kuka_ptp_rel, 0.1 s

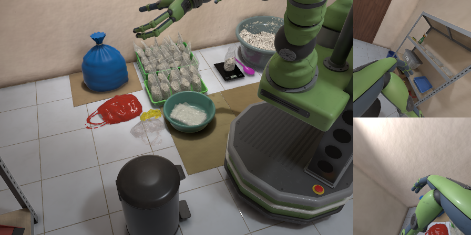R joints 3 44 -3 134 -28 -76 65, 609 -73 769, 44 88 -18, 90 -44 6, 118, tips 15 -28 141, 23 110 144, 6 110 144. L joints 9 -9 3 146 77 -80 33, 414 534 967, 72 59 -37, 64 -76 3, 111, tips 15 22 143, 23 -104 144, 6 -104 144. Torso joints 273. Camera -245 1122 1463, 46 -52 -72, -75 -66 0

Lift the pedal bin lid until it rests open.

R: PTP_REL {A1 -0.05, A2 -0.09, A3 0.04, A4 0.03, A5 0.07, A6 0.06, A7 0.00}
L: PTP_REL {A1 0.18, A2 0.62, A3 -0.55, A4 -0.59, A5 0.62, A6 2.29, A7 0.71}
L: GRIP(92.8)
L: SET_thumb({thumb_x 0.1, thumb_y -1.4, thumb_z 3.5})
L: SET_index({index_x 0.0, index_y 5.0, index_z 0.0})
L: SET_middle({middle_x 0.0, middle_y 4.6, middle_z 0.0})
